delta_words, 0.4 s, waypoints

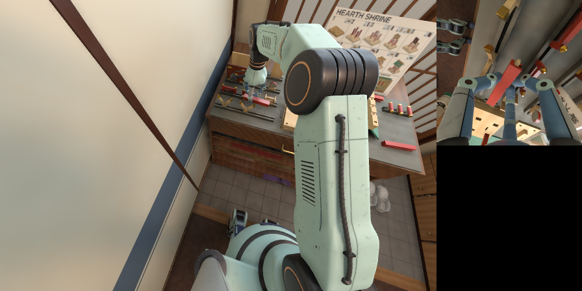R 155 564 508, 6 99 -10, 35 7 93, 16, tips 0 -23 146, 10 8 143, -10 8 143. Base. Camera 641, 0 91 42, 100 0 0

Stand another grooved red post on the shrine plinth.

R right 50 up 30 near 20 tipaway 21 cw 17 tipleft 4 close 15t500514494i503490499m497492499 B500500500
